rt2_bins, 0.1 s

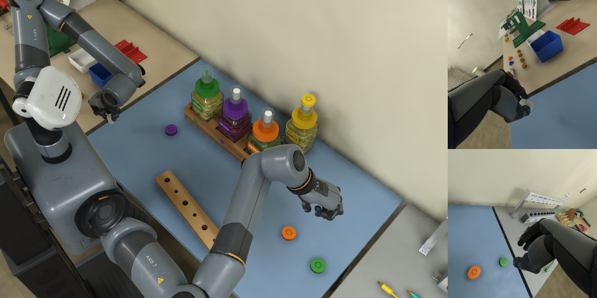R 500 -420 249, -1 0 -100, 71 -70 -1, 26, tips 17 26 124, 25 68 124, 6 68 125, -13 40 66. L 268 274 87, 1 -1 -100, 30 -95 1, 13, tips 17 -32 123, 25 -61 125, 6 -62 125, -13 -40 59. Base. Camera -1 -706 1207, 35 47 -81, 81 -58 1

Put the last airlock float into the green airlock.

0 128 128 128 128 128 128 187 128 128 128 128 128 128 128 128 128 128 128 128 128 128 128 128 128 128 255 128 128 128 128 128 128 128 128 128 128 128 128 128 128 128
